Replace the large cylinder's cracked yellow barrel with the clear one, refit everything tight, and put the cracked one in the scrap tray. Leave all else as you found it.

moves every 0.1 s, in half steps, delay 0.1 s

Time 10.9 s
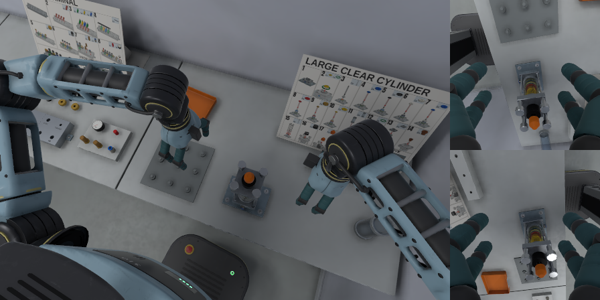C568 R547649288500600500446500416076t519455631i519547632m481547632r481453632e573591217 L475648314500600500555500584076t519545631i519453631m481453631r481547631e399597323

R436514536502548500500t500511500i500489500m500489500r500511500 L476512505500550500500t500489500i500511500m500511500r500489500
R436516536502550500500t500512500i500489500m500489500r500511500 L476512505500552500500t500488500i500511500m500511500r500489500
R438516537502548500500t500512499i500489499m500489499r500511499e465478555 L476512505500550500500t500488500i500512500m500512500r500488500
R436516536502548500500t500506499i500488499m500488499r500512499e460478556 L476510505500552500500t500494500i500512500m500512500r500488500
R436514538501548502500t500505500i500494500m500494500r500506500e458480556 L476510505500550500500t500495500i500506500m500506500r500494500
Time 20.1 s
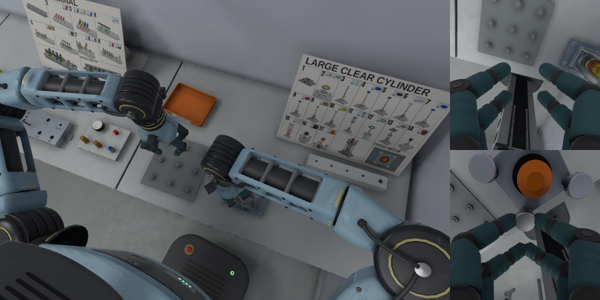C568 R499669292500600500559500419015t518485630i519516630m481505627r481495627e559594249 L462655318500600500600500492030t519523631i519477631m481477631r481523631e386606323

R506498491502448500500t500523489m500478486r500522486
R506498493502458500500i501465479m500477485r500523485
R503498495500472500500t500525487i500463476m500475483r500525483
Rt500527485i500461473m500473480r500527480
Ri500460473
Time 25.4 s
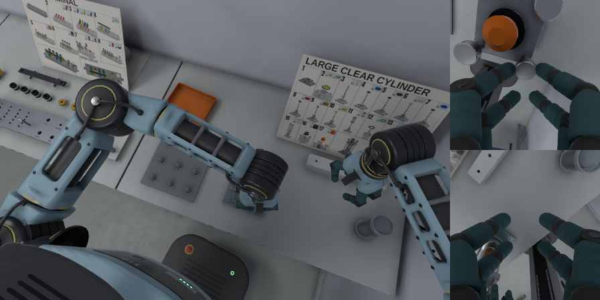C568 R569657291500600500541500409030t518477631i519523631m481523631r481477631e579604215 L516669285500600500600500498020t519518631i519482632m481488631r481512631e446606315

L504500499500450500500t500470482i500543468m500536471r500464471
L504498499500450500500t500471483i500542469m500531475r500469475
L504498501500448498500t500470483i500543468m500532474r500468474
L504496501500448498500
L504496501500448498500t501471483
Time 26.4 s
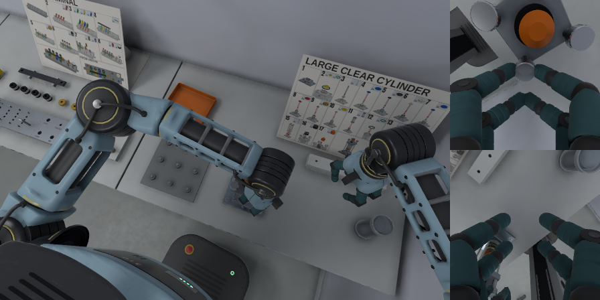C568 R569657291500600500541500409030t518477631i519523631m481523631r481477631e579604215 L519670286500600500579501561014t518515630i519485631m481495627r481505627e448604313

L501498502500456498500
L500496502500470498500
hold
hold
hold
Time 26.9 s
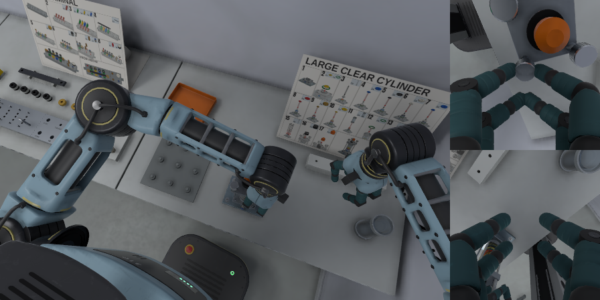C568 R569657291500600500541500409030t518477631i519523631m481523631r481477631e579604215 L520670287500600500560500580015t518515630i519485631m481495627r481505627e449603312

hold
Lt501483493i499528486m500520488r500480488
L497492497t500498499i500503499m500502499r500498499
L498478500500494500500t500502500i500498500m500498500r500502500
L500462502500486500500t500503500i500496500m500496500r500504500
L505456514500478500500t500506500i500494500m500490501r500510501
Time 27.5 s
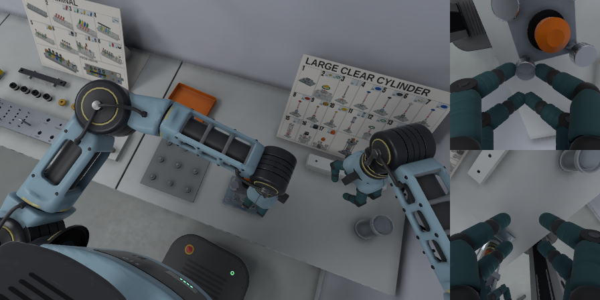C568 R569657291500600500541500409030t518477631i519523631m481523631r481477631e579604215 L520669287500600500559500580019t518518630i519483631m481493628r481507628e449602312

L511464525500470500500m500488502r500512502
L517478541500462500500t500503501m500488503r500512503
L523488553500456500500m500492502r500508502
L521496560502454500500m500495501r500505501
L518502562502454500500
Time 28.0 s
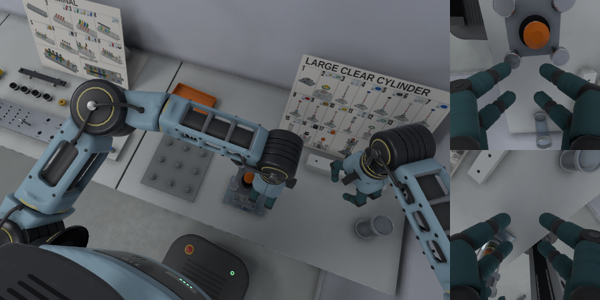C568 R569657291500600500541500409030t518477631i519523631m481523631r481477631e579604215 L523662292500600499541501591029t518523631i519477631m481480630r481520630e449600311

L513512552502458499500
L507524541500464498500r500501501
L502534525500472498500m500499501
L499538512500478498500
L497530503m500499500
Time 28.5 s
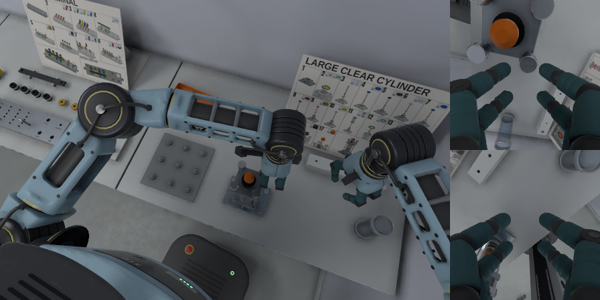C568 R569657291500600500541500409030t518477631i519523631m481523631r481477631e579604215 L526666302500600500514501599029t518523631i519477631m481478631r481523631e450603311

hold
hold
hold
hold
Lt500488500i500512500m500511501r500488500
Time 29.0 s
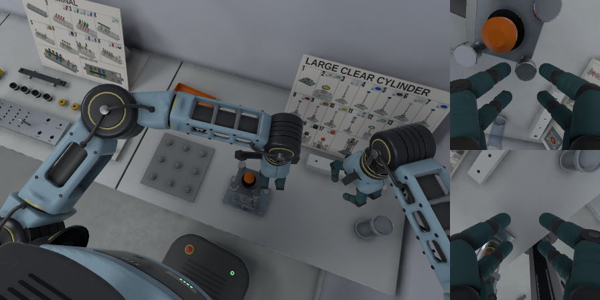C568 R569657291500600500541500409030t518477631i519523631m481523631r481477631e579604215 L526669303500600500508500600029t518523631i519477631m481477631r481523632e450604311

Lm500511501
Lt500494500i500506500m500511500r500493500
Li500503499m500503499r500498499
Lt501486494i500519492m500514493r500485493
Lt501477489i500531483m500525485r500473484
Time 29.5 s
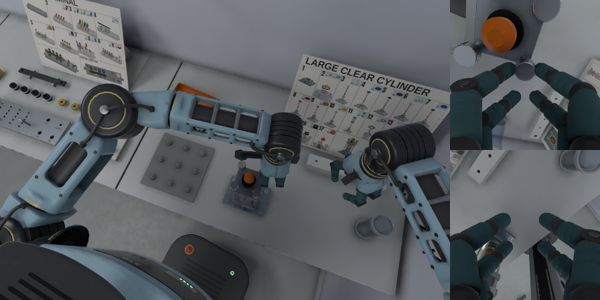C568 R569657291500600500541500409030t518477631i519523631m481523631r481477631e579604215 L526669303500600500508500600018t518517632i519483632m481488631r481513631e450604311

L498498501500492500500t500476488i500533481m500526484r500472483
L497498503500476500500t500477489i500532482m500520488r500479487
L497498505500460500500
L498498508500452500500i500533482m500520488r500479487
L496498507500448500500t501477489
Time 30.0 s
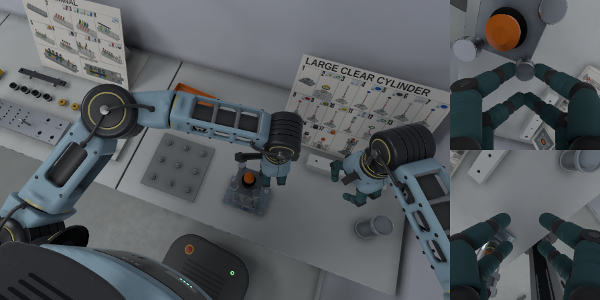C568 R569657291500600500541500409030t518477631i519523631m481523631r481477631e579604215 L526670304500600500492500600015t518515631i519484632m481494628r481505628e450604311

L496498507500448500500
L496498507500448500500
L494498507500448500500
L494498507500448500500
L492498506502446500500
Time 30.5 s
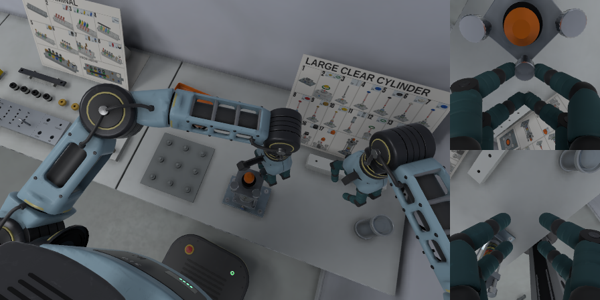C568 R569657291500600500541500409030t518477631i519523631m481523631r481477631e579604215 L526670306500600500461500592015t518515631i519484632m481494628r481505628e450603311

L492498506502446500500
L492498506500448500500t501480491i500530484m500517490r500483490
L490498506500448500500t500486495i500521491m500509496r500491496
L491498504500450500500i500520491m500508496r500492496
L491498504500458500500i500521491r500491496
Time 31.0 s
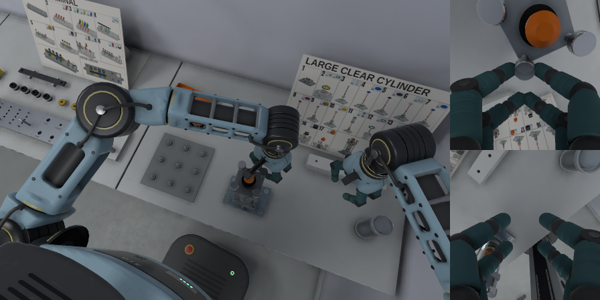C568 R569657291500600500541500409030t518477631i519523631m481523631r481477631e579604215 L525670307500600500430500571016t519515632i519483632m481494628r481505628e449602311

L494498501500474500500t500484493i500524489m500512494r500488493
hold
L496498499500496500500
hold
Lt500483493i500525488m500513493r500487493
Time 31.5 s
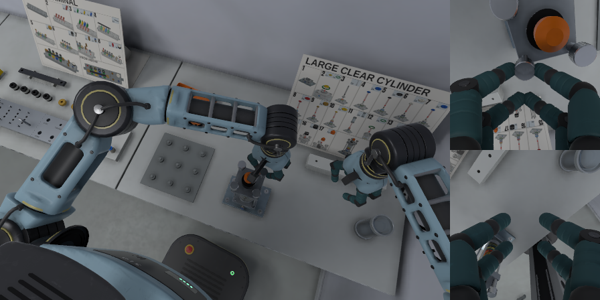C568 R569657291500600500541500409030t518477631i519523631m481523631r481477631e579604215 L525669307500600500420500560015t518515631i519484632m481494628r481505628e449601311

Li500526487r500486492
Lt500482492m500514492
Li500527486m500515492r500485492
Li500528486r500485491
L499496498t500481492i500529485m500516491r500484491
hold
Lt500480491m500517490r500483490
Lt500479490i500532482m500519488r500480488
Lt500478489i500533481m500520487r500479487
Lt500483493i500526487m500516491r500484491
Lt500494498i500509497m500505498r500495498
L496492499t500501500i500499500m500499500r500501500
L496474499t500503500i500497500m500497500r500503500
R494500501 L494454499t500504500i500495500m500495500r500505500
R478510507 L483436494500504500500t500508499i500492499m500489501r500512501
R457522519 L466432488500512500500t500505499i500495499m500488502r500513502
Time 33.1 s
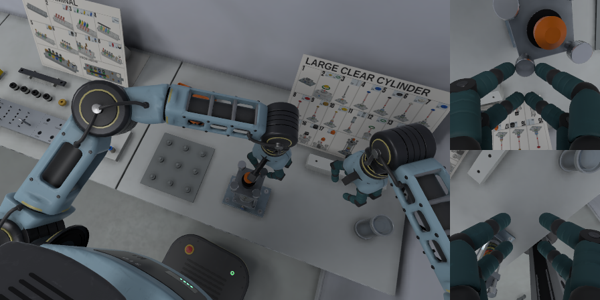C568 R569657291500600500541500409030t518477631i519523631m481523631r481477631e579604215 L525666307500600500420500560022t518519632i519481632m481491628r481508628e449599310

R430540535 L435448479500524500500i500498499m500490502r500511502
R407554548 L404470470500536500500m500493502r500507502
R391562555e477500583 L381488462500544500500t500499500i500501500r500504501
R384566555e469498589 L372496458500548502500
R389564546 L371500456500550502500
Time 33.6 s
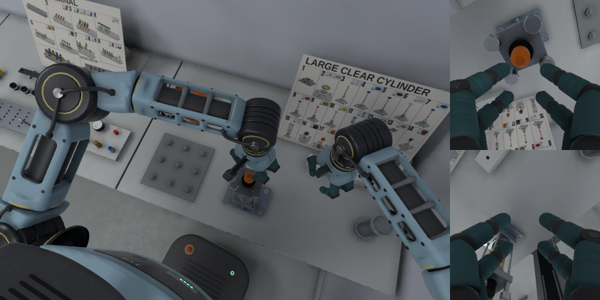C568 R556666298501600499541499409030t518477631i519523631m481523631r481477631e577604225 L512657303501600501431500572031t518524631i519476631m481478631r481521631e436592315

R398560534 L377508457499548504500r500501500
R416550517 L401532465500540502500
R433540505 L430560474499528504500e459516517
R459526499 L462586485497516503500e492526515
L485596492498508501500
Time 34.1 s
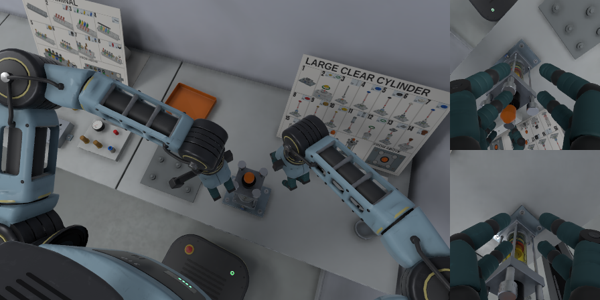C568 R537677305501600499541499409030t518477631i519523631m481523631r481477631e571604239 L490661296501600501456500590030t518523631i519477631m481478631r481523631e419591320

L499590498
L500576498
L500548498
L499526498
hold
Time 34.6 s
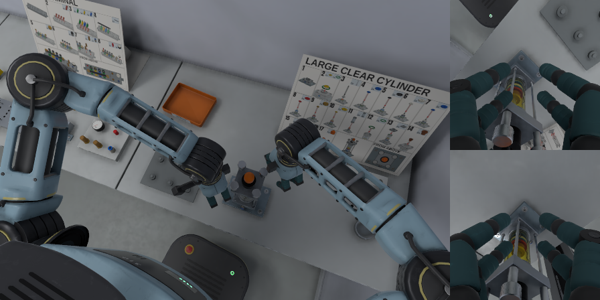C568 R535679305500600500541500409030t518477631i519523631m481523631r481477631e571605240 L489678295500600500459500591030t518523631i519477631m481478631r481523631e422597322

hold
hold
hold
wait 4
Lt500520501i500484501m500511500r500516501
Lt500532500i500481501m500517494r500519501
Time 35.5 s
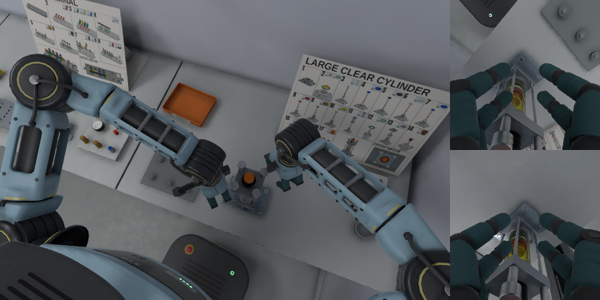C568 R535679305500600500541500409030t518477631i519523631m481523631r481477631e571605240 L489679295500600500459500591036t518527631i519475631m481479631r481525631e422597322

R499500498 Lt500525501i500481501m500517494r500519501
Lt500517500i500486500m500517492r500514500
Lt500511500i500490500m500516491r500510500
Lt500511499i500492500m500515490r500508500
Lt500510499i500493501m500514490r500507501
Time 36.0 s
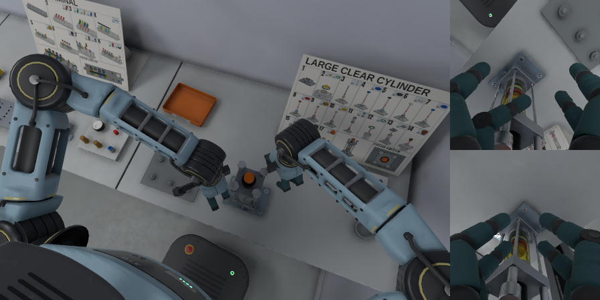C568 R535679305500600500541500409030t518477631i519523631m481523631r481477631e571605240 L489679295500600500459500591091t518560632i519452632m481505620r481547632e422597322

Li500494500m500512489r500506500
Li500494500m500509490r500506500
Li500493500m500506492r500506500
Lm500504493r500506500
Li500494500m500503493r500506500
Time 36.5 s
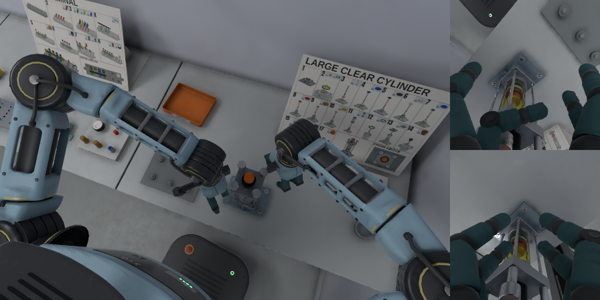C568 R535679305500600500541500409030t518477631i519523631m481523631r481477631e571605240 L489679295500600500459500591106t518566631i519444633m481517608r481556633e422597322

Li500493499m500502493r500506499
Li500493499m500501494r500506499
Rt500481500i500516501m500491501r500485501 Li500495499m500501494r500506499
Rt500466499i500519501m500483494r500481501 Li500497499m500501494
R499498498t500474501i500519501m500483494r500481501 Lm500501494
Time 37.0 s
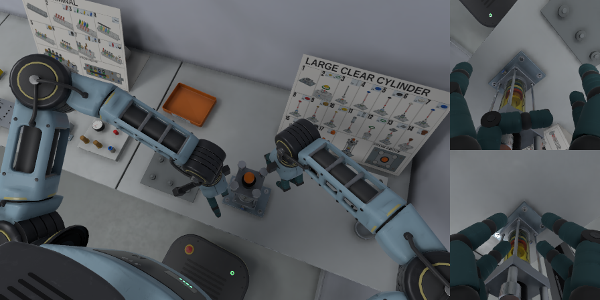C568 R535679305500600500541500409046t518468632i519529632m481519631r481471632e571605240 L489679295500600500459500591112t518566631i519435632m481520599r481565632e422597322

Rt500483500i500513500m500483493r500485500
Rt500489500i500510500m500484491r500489500
Rt500488499i500508501m500485491r500491500 Lm500500499
Rt500491499i500506501m500486490r500493500
Rt500495499i500506500m500487489r500493500
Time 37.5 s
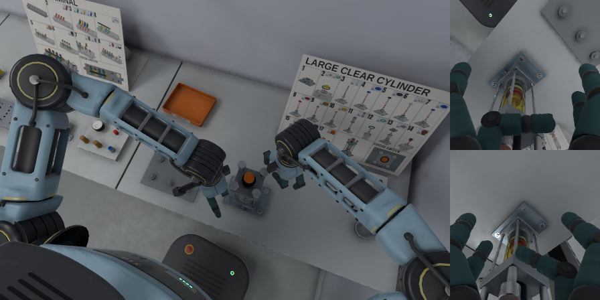C568 R535679305500600500541500409095t518437632i519549632m481494619r481451633e571605240 L489679295500600500459500591112t518566631i519434631m481520594r481566631e422597322

Ri500507500m500490490r500494500
Ri500507500m500493492r500494500
Ri500506500m500496493r500494500
Ri500506499m500497493r500494499
Ri500507499m500498494r500494499
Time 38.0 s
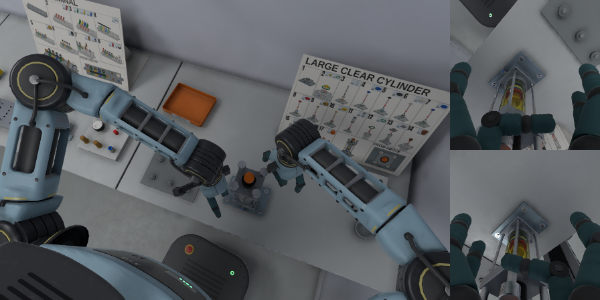C568 R535679305500600500541500409107t518434631i519558633m481482607r481442633e571605240 L489679295500600500459500591112t518566631i519434631m481520594r481566631e422597322

Ri500507499m500499494r500493499
R497498495i500506499m500499494 L500500500
R491498484m500499494 L505498514
R484498472m500499494 L513498526
R477498474m500500495 L521498523
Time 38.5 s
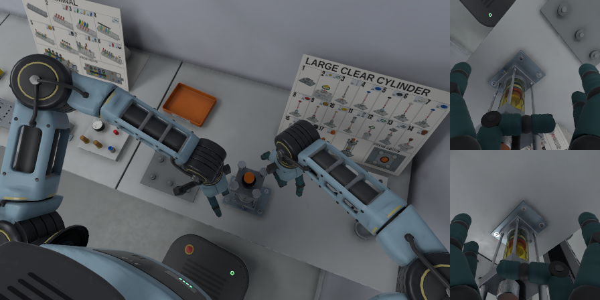C568 R534679303500600500541500409112t518434631i519566631m481480598r481434631e571605239 L489679296500600500459500591112t518566631i519434631m481520594r481566631e422597322

R468500495 L530500503
R458500540m500500498 L541500458
R449500578m500499498 L551500422
R456500584m500496496 L542500415m500497502
R475500562m500494494 L521498437m500494505
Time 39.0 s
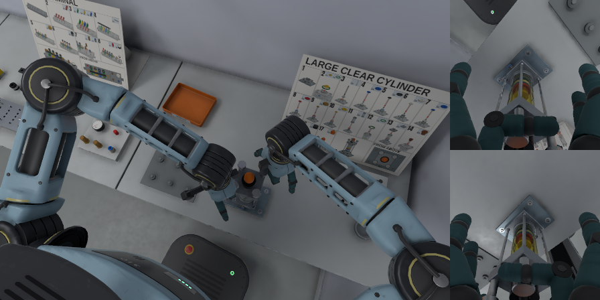C568 R529679309499600499541500409112t518434631i519566631m481483596r481434631e569605243 L495679291501600500459500591112t518566631i519434631m481523590r481566631e427598321

R506500512m500493494 L491498488m500493507
R529500466m500493494e522490466 L466498531m500493508
R537498429 L460498567m500494508
R528496416m500501502 L467498579m500501500
R505498435m500504504 L490498559m500504497
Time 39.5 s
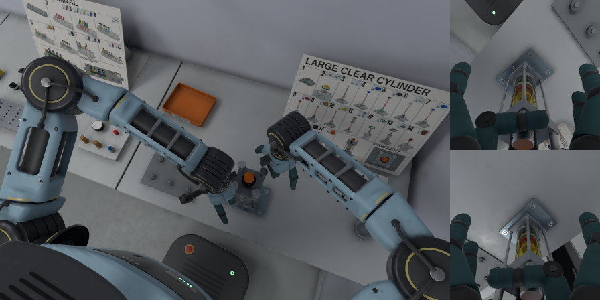C568 R531679307500600500542500409112t518434631i519566631m481475589r481434631e568605244 L492679293501600500459501591112t518566631i519434631m481515599r481566631e427597321

R484498474 L513498522m500505495
R464500533m500504503 L535500465m500505494
R449500577m500506505 L548500425m500507491
R456502584500498500500m500506505 L539498419m500506492
R475502562m500503505 L520498439m500501497
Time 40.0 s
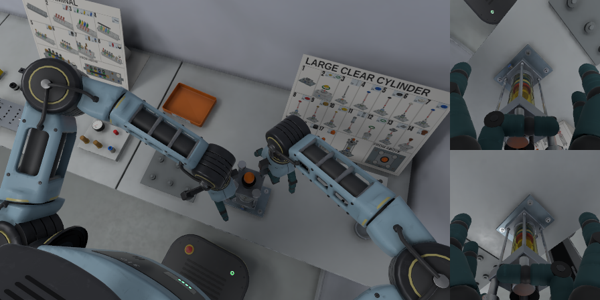C568 R529678309499600499541500409112t518434631i519566631m481483595r481434631e569605243 L495679291501600500459500591112t518566631i519434631m481524589r481566631e427598321

R506502512m500498501 L491496488m500496503
R530500466m500493498 L467496529m500493505
R537498429m500493497 L460496565m500493506
R528496414m500495495e543488430 L470498577m500496505
R505498435m500499497e525488456 L490498559m500500502
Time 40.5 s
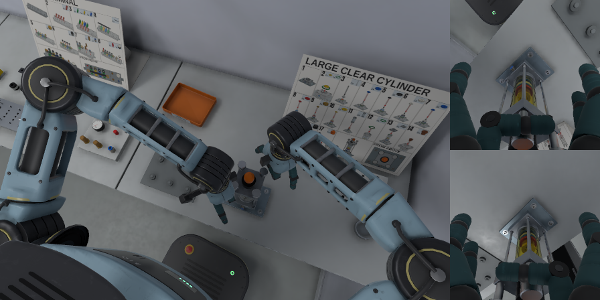C568 R531679307500600500541501409112t518434631i519566631m481479596r481434631e568606244 L492679293501600500459501591112t518566631i519434631m481519593r481566631e427597321

R483498476 L513500522
R463500535m500502500 L535500465m500503499
R449500577m500503500 L548500425m500504497
R456502584 L539500419m500504497
R475502564m500499498 L520498439500498502500m500499500
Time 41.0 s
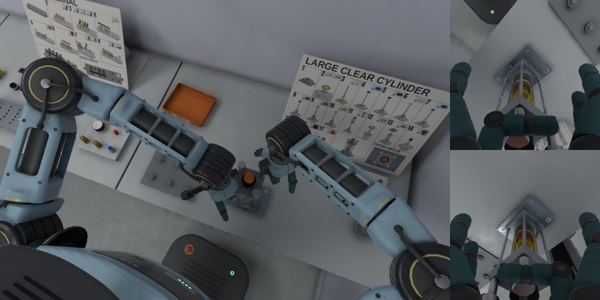C568 R529678308499600500541500409112t518434631i519566631m481483595r481434631e569605243 L495679291501600500459500591112t518566631i519434631m481524591r481566631e427598321

R506502512m500495496 L491498486m500495504
R530500466m500493497 L467498529m500493505
R537498429m500493498 L460498565m500493505
R528496416m500498500 L469498579m500497502
R504496437m500502501 L491498557m500501500
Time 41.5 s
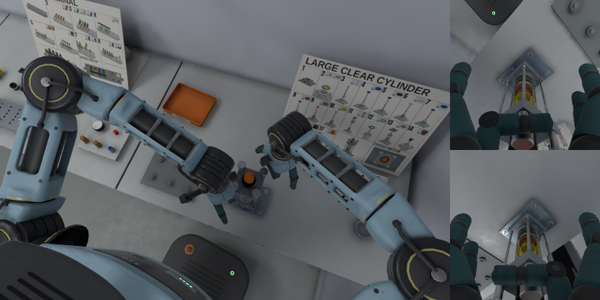C568 R531679307500600500542501409112t518434631i519566631m481477592r481434631e568605244 L492679293501600500459500591112t518566631i519434631m481518595r481566631e427597321

R484498474 L513498522m500503499
R463498535 L535498465m500504498
R449500577m500504502e447500580 L548500425m500506495e575492470
R456502584m500503502 L540500417m500505495
R475502562 L523498438m500501499
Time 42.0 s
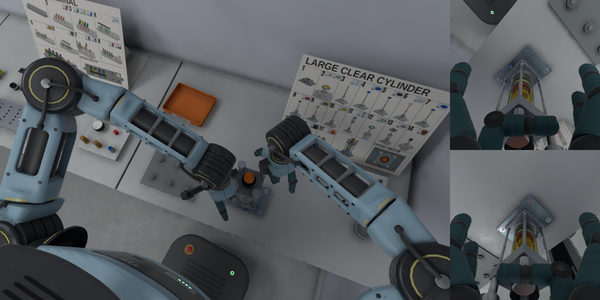C568 R529678309499600500541500409112t518434631i519566631m481483595r481434631e569605243 L495679291501600500459500591112t518566631i519434631m481524590r481566631e427598321

R506502512m500496498 L491496486m500496504
R530500466m500493497 L467496529m500493505
R537498429m500493497 L460498565m500493504
R528496416m500497498 L469498579m500495503
R504498437m500501500 L490498559m500500501
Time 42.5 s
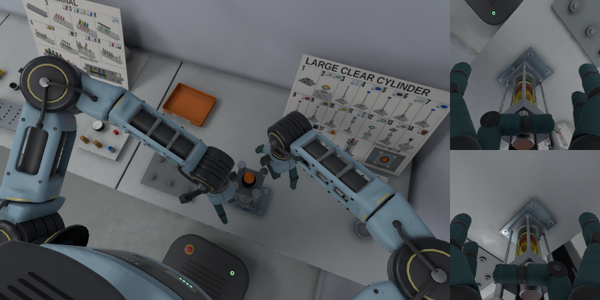C568 R532678305500600501541501409112t518434631i519566631m481477593r481434631e570605241 L492679294501600500459500591112t518566631i519434631m481518594r481566631e425597321

R483498476 L513498524m500502500
R463500535m500503501 L534500467m500504498
R449502577m500504502 L548500425m500506496
R456502584m500503501 L540500417m500505496
R475502562m500499500 L523498438m500501500
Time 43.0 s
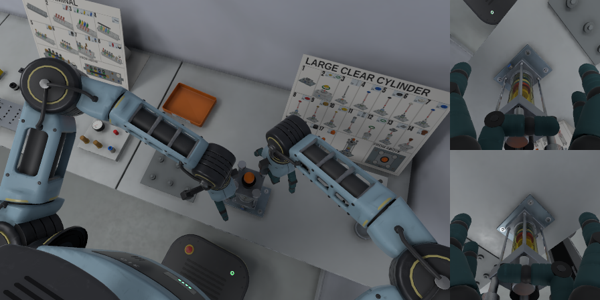C568 R529678309499600500541500409112t518434631i519566631m481483595r481434631e569605243 L495679291501600500459500591112t518566631i519434631m481524590r481566631e427598321

R506502512m500495498 L491498486m500495504
R530500466m500493498e522490466 L467498529m500493504
R537498429m500493498 L460498565m500493503
R528496416m500497499 L467498579m500496503
R505498435m500501500 L490498559m500500501
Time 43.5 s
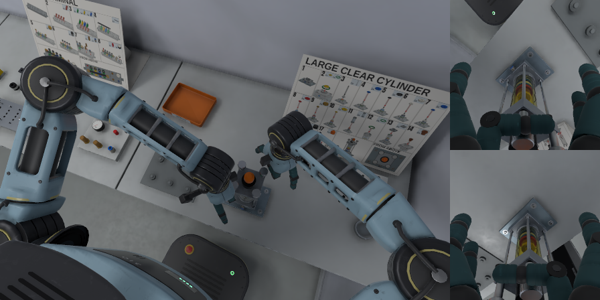C568 R532678307500600500541500409112t518434631i519566631m481477593r481434631e568605244 L492679293501600500459500591112t518566631i519434631m481519593r481566631e427597321

R483498476m500503500 L513498522
R463500535m500503500 L535498465m500502499
R449500577m500505501 L548498425m500504498
R456502584m500504500 L540498417m500504498
R475502562m500501499 L523498438m500501501
